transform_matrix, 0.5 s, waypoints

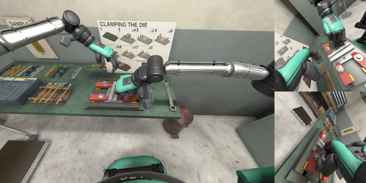R 423 16 73, 30 -3 -95, 14 99 1, 6, tips 18 32 106, 18 62 108, 6 44 68, -10 41 60, -21 41 54. L 556 101 133, 1 0 -100, 12 99 0, 31, tips 15 -23 125, 24 -69 125, 7 -69 125, -10 -40 66, -21 -39 59. Base. Camera 144 -8 427, 64 -7 -76, -9 -100 1
right matrix: -0.945 0.135 0.298 0.423 0.132 0.991 -0.030 0.016 -0.299 0.011 -0.954 0.073; gripper: 0.006; thumb: 0.018 0.032 0.106; index: 0.018 0.062 0.108; middle: 0.006 0.044 0.068; ring: -0.010 0.041 0.060; little: -0.021 0.041 0.054
left matrix: -0.992 0.124 0.012 0.556 0.124 0.992 0.001 0.101 -0.012 0.002 -1.000 0.133; gripper: 0.031; thumb: 0.015 -0.023 0.125; index: 0.024 -0.069 0.125; middle: 0.007 -0.069 0.125; ring: -0.010 -0.040 0.066; little: -0.021 -0.039 0.059
base: 0.000 0.000 0.000

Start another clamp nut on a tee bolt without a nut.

right matrix: -0.660 0.723 0.207 0.420 0.690 0.691 -0.213 0.012 -0.297 0.003 -0.955 0.069; gripper: 0.004; thumb: 0.018 0.033 0.105; index: 0.019 0.059 0.106; middle: 0.006 0.044 0.067; little: -0.022 0.041 0.054
left thumb: 0.015 -0.023 0.124; index: 0.024 -0.070 0.125
